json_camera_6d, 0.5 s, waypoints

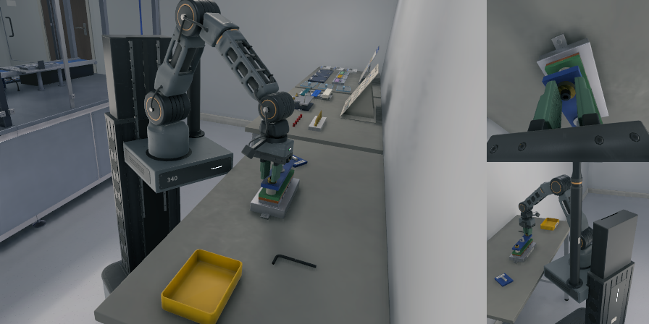R 74 34 918, -5 92 40, -86 -24 45, 21. Base. Camera 520, 6 -91 -41
{"arm": {"position": [0.074, 0.034, 0.918], "rotation": [-0.512, 0.323, -0.796, -0.858, -0.241, 0.453], "gripper": 0.021}, "base": [0.000, 0.000, 0.000]}

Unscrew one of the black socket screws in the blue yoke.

{"arm": {"position": [0.091, 0.034, 0.922], "rotation": [-0.509, 0.325, -0.797, -0.859, -0.248, 0.447], "gripper": 0.019}, "base": [0.000, 0.000, 0.001]}
